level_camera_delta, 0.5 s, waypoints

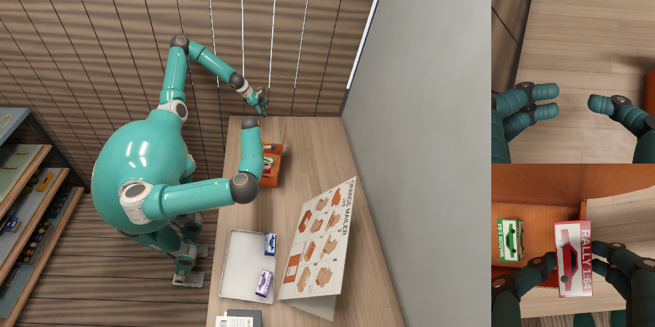R 61 901 773, 21 98 -1, -10 1 -99, 33, tips 0 -25 145, 12 26 146, -12 26 146. L 100 898 1143, 63 77 -3, -3 -1 -100, 28, tips 0 23 130, 12 -22 130, -12 -22 130. Base. Camera 1030, -1 75 66, 100 1 0

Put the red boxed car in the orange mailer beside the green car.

R510505565501512500485t500508498i500493498m500492498 L499500500500501500501t500501500i500500500m500499500 B500500500
